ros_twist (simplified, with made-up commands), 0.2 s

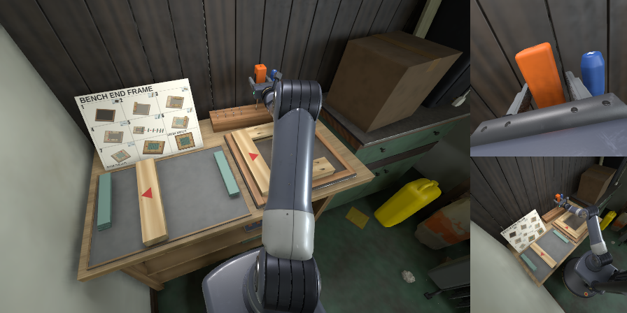R 796 -276 221, 100 -9 0, -9 -100 0, 64. Base. Head -20 49. Camera 15 125 680, 62 -23 -75, -35 -94 0

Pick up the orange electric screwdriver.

twist: {linear: {x: 0.000, y: 0.000, z: 0.000}, angular: {x: 0.00, y: 0.00, z: 0.00}}
gripper: {position: 0.064}
cmd_vel: {linear: {x: 0.000, y: 0.000}, angular: {z: 0.00}}
head: {pan: 0.00, tilt: 0.00}
